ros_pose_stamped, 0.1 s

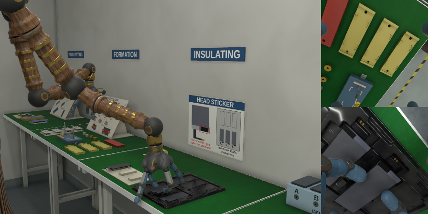R 646 -377 21, 13 4 -99, -29 96 0, 40, tips 0 -31 163, 123 0 174, 0 29 164, -116 0 177. L 479 470 222, 0 0 -100, 0 -100 0, 195, tips 0 110 179, 110 0 179, 0 -110 179, -110 0 179. Camera 168 -1693 591, 34 93 -15, 94 -34 0
right_pose: {position: {x: 0.6461, y: -0.3770, z: 0.0205}, orientation: {x: -0.146, y: 0.987, z: 0.011, w: 0.068}}
right_gripper: {position: 0.0405}
right_thumb: {thumb_x: 0.0000, thumb_y: -0.0309, thumb_z: 0.1635}
right_index: {index_x: 0.1235, index_y: 0.0001, index_z: 0.1745}
right_middle: {middle_x: 0.0005, middle_y: 0.0292, middle_z: 0.1642}
right_ring: {ring_x: -0.1163, ring_y: 0.0003, ring_z: 0.1769}
left_pose: {position: {x: 0.4786, y: 0.4702, z: 0.2216}, orientation: {x: 1.000, y: 0.000, z: -0.001, w: 0.000}}
left_gripper: {position: 0.1954}
left_thumb: {thumb_x: 0.0000, thumb_y: 0.1098, thumb_z: 0.1788}
left_index: {index_x: 0.1098, index_y: 0.0000, index_z: 0.1788}
left_middle: {middle_x: 0.0000, middle_y: -0.1098, middle_z: 0.1788}
left_ring: {ring_x: -0.1098, ring_y: 0.0000, ring_z: 0.1788}

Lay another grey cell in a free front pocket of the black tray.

right_pose: {position: {x: 0.6465, y: -0.3771, z: 0.0124}, orientation: {x: -0.146, y: 0.987, z: 0.010, w: 0.068}}
right_gripper: {position: 0.0255}
right_thumb: {thumb_x: 0.0000, thumb_y: -0.0210, thumb_z: 0.1571}
right_index: {index_x: 0.1295, index_y: 0.0001, index_z: 0.1700}
right_middle: {middle_x: -0.0006, middle_y: 0.0132, middle_z: 0.1542}
right_ring: {ring_x: -0.1162, ring_y: 0.0003, ring_z: 0.1770}
left_pose: {position: {x: 0.4786, y: 0.4699, z: 0.2217}, orientation: {x: 1.000, y: 0.000, z: -0.001, w: 0.000}}
